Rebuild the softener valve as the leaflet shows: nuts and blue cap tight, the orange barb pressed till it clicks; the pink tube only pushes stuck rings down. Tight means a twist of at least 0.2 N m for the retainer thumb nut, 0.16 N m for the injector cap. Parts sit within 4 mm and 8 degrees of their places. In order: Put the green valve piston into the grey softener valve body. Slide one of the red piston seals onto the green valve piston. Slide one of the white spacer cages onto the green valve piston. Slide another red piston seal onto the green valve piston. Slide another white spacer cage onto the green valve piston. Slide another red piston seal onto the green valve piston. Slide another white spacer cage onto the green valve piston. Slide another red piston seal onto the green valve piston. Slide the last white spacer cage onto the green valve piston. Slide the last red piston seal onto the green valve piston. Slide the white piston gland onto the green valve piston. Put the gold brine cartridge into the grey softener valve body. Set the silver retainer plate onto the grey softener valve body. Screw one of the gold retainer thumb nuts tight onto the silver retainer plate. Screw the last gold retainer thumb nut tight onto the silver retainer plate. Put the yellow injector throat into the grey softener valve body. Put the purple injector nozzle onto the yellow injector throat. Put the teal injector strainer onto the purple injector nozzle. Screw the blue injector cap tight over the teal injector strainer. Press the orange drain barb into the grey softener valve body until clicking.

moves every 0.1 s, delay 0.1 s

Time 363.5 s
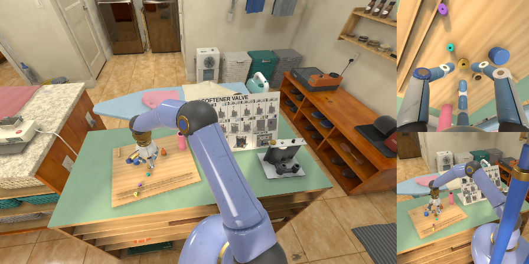C546 R441675367494600503456495590037t500473646i523513646m477513646e500570323

hold
R500499500
R500500500500500500500
R499505499498500497500
R498510498497500495500
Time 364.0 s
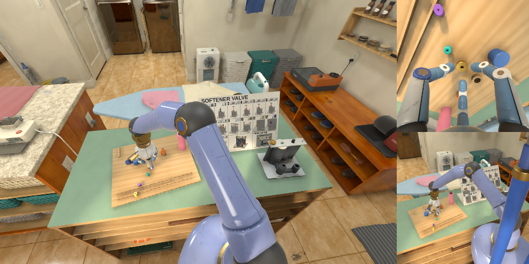C546 R440676367494600503457494590037t500473646i523513646m477513646e499570324

R498511499498500496500
R500508500
R501504500
hold
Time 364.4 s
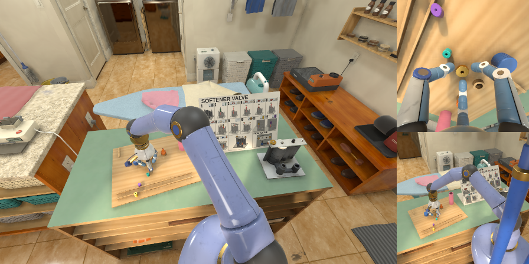C546 R440680367499600500457499590037t500473646i523513646m477513646e496575325

hold
R500500500
Rt500502500i498499500m502499500
Rt500505500i496498500m504498500
hold
Rt500505500i496498500m504498500
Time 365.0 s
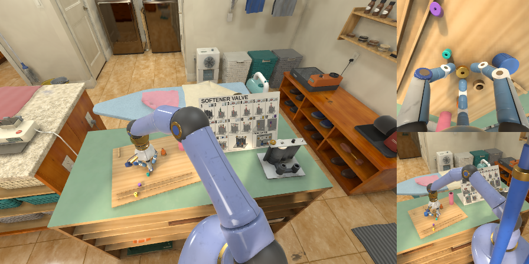C546 R440681367499600500457499590032t500476646i521512646m479512646e496575325

Rt500505500i496498500m504498500
Rt500505500i496498500m504498500
Rt500505500i496498500m504498500
Rt500499500i500499500m504498500
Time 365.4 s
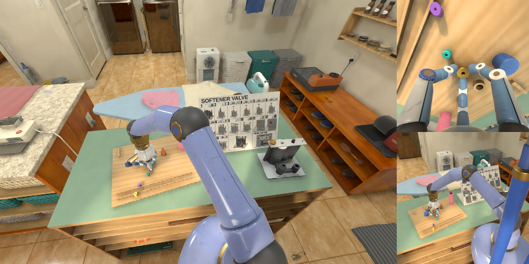C546 R440681367499600500457499590023t500481647i517511647m483510646e496575325

Rt500501500i499499500m500499500
Rt500506497i493495496m506496497
Rt500512495i487492493m511494494
hold
R500499500
R500494500t500509496
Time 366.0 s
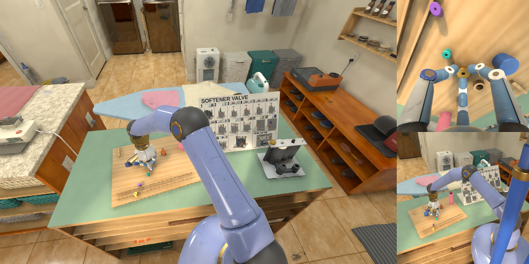C546 R440681367499600500457499590020t500483646i516510646m485509646e496575325

R502488500m510494495
R512483500500499500500
R525481501e522482499
R542480503500496500500e532476498
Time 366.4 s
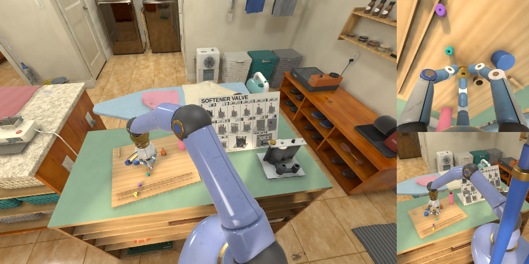C546 R443675367499600501456499590020t500483646i516510646m485509646e501570324

R554481504499493500500e538473496
R560483504499490500500t500511495i487492493m512493493e540474494
R561484505499487499500t500512494i485491492m514492492e541478492
R562484505500484499500t500513494i484490492m515491492
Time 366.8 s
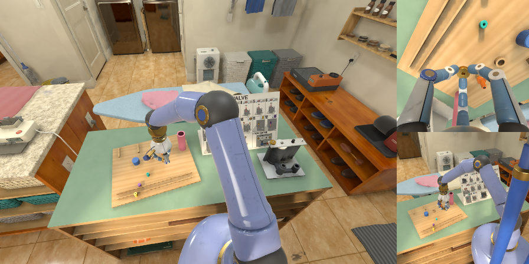C546 R466668369499600501446499584020t500483646i516510646m485509646e518558321

R563484504500481499500i484490491
R563484504499479499500
R562484505499477499500
R563484505499475500500
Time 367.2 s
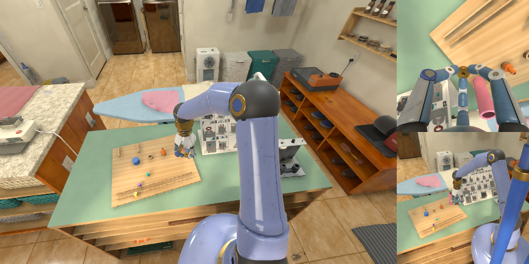C546 R493661371499600501424499565020t500483646i516510646m485509646e535551315

R563484505499474500500
R562484505500473499500
R561485505500472499500
R561485505500472499500
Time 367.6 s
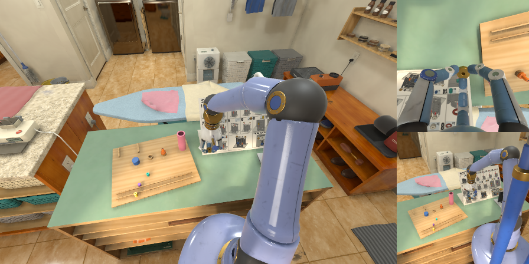C546 R520654373499600501405499531020t500483646i516510646m485509646e549548308

R561485505500472500500e532500487
R562484505500472500500e532502488
R562484505500472499500e529504489
R561485505500473499500
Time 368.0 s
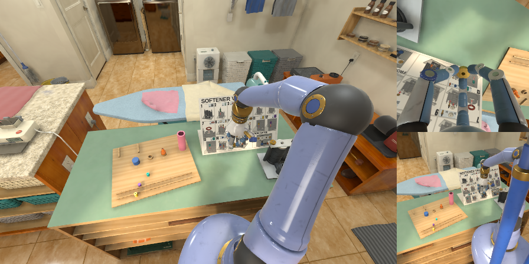C546 R544648375499600501400499494020t500483646i516510646m485509646e559548304

R561485505500475499500
R563485505500476500500
R562485506500478500500
R561485506500480499500
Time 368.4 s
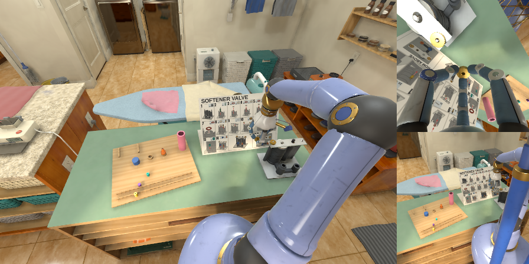C546 R574641377499600500411499454020t500483646i516510646m485509646e574553300

R562485505500482499500
R562485505500485499500
R562487505500488499500
R558493505500492499500
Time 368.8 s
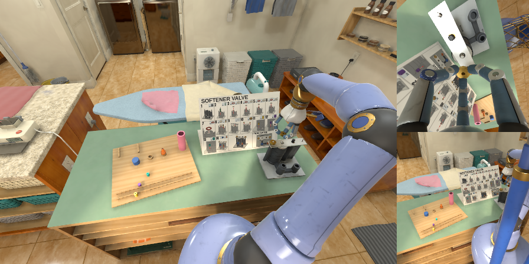C546 R598635379499600500424499435020t500483646i516510646m485509646e581558301

R551500505501496499500
R535509504501498499500
R519516502
R507513501
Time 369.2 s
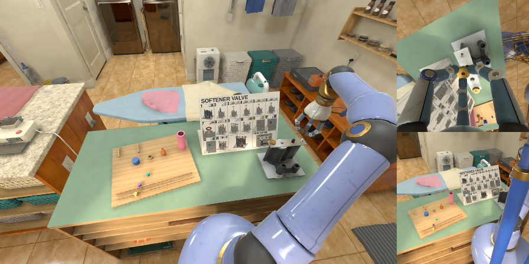C546 R620635380499600500430500429020t500483646i516510646m485509646e589570305

Rt500509496i489492495m510494495
hold
hold
R500508500500500499500
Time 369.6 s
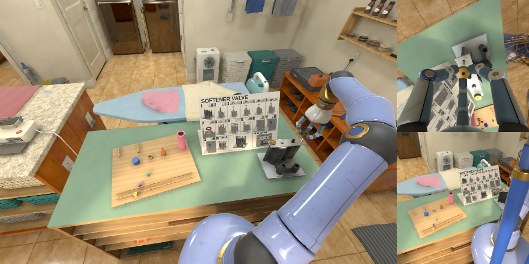C546 R621638380500600500430500429020t500483646i516510647m485509646e590570305

R501515498500500498500
R501515498
R500510499500500499500t500510496i487492493m512493494
R500506500t500509496i488493494m510494495
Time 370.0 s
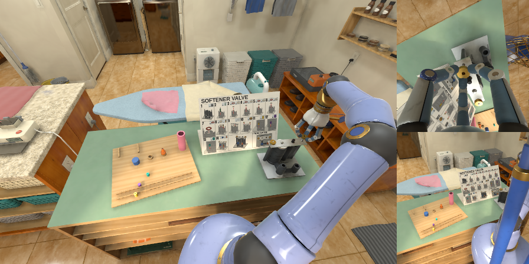C546 R621642380502600500430502429020t500483646i516510647m485509646e590570305

hold
hold
hold
R500501500t500512495i486491492m513492493e503503499
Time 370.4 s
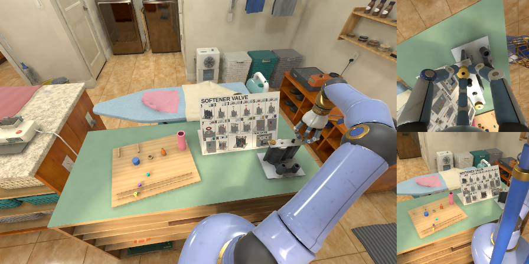C546 R622644380502600500430502429020t500483646i516510647m485509646e590570305

R500504500i485490491
R500505500t500512494
R499504500500504500500m514492492
R499502500500524500500
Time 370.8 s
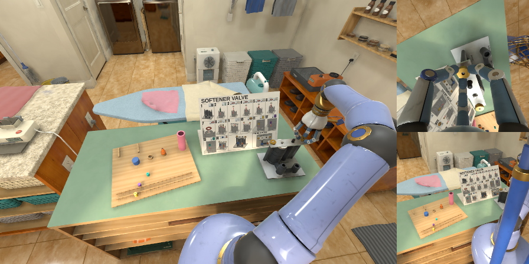C546 R622646380502600500428502431020t500483646i516509646m485509646e591571305

R499501500500545500500
R500501500499555500500t500513494i483491491m514491492
R500500500499557500500t500515493i481491490m515490491
R500500500500557500500t500517491i479490488m517489489
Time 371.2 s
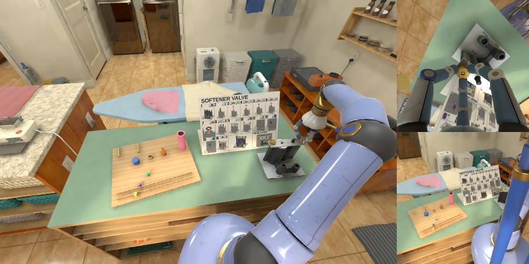C546 R622646380502600498401501487020t500482646i516509646m486509645e589570307

R500501500500558500500t500518491i479489488m518488489
R499501500500558500500e495498505
R499500500499557500500m519489489
R500501500499557500500
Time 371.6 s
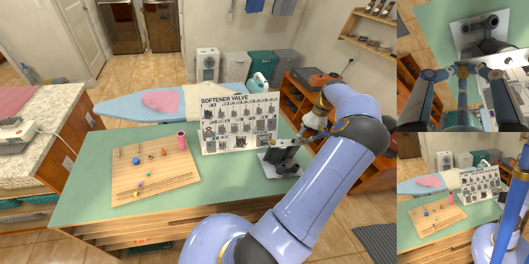C546 R621646380500600498425501567019t500483646i515509646m485508645e585569310

R499501500500557500500
R499501500500558500500
R499501500500557500500
R499501500499557500500
